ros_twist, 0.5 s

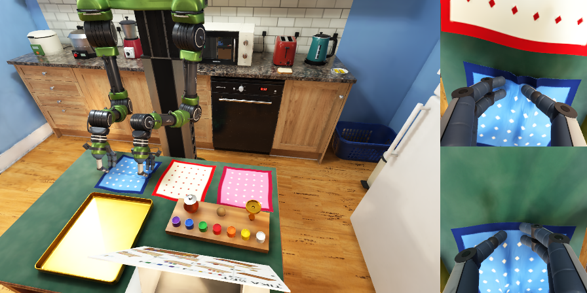R 506 -100 821, -2 0 -100, -100 -1 2, 21, tips 0 -20 146, 12 18 147, -12 18 147. L 503 91 821, -2 0 -100, 100 0 -2, 24, tips 0 21 143, 12 -22 145, -12 -19 145. Base. Camera 1140 531 1534, -77 -12 -63, -16 99 0

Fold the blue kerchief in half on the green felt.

right_twist: {linear: {x: 0.001, y: 0.000, z: 0.002}, angular: {x: 0.00, y: -0.02, z: 0.00}}
right_gripper: {position: 0.021}
right_thumb: {thumb_x: 0.000, thumb_y: 0.000, thumb_z: 0.000}
right_index: {index_x: 0.000, index_y: 0.000, index_z: 0.000}
right_middle: {middle_x: 0.000, middle_y: 0.000, middle_z: 0.000}
left_twist: {linear: {x: 0.008, y: 0.000, z: 0.005}, angular: {x: 0.00, y: -0.02, z: 0.00}}
left_gripper: {position: 0.035}
left_thumb: {thumb_x: 0.000, thumb_y: -0.009, thumb_z: -0.001}
left_index: {index_x: 0.000, index_y: 0.008, index_z: -0.001}
left_middle: {middle_x: 0.000, middle_y: 0.008, middle_z: -0.002}
cmd_vel: {linear: {x: 0.000, y: 0.000}, angular: {z: 0.000}}
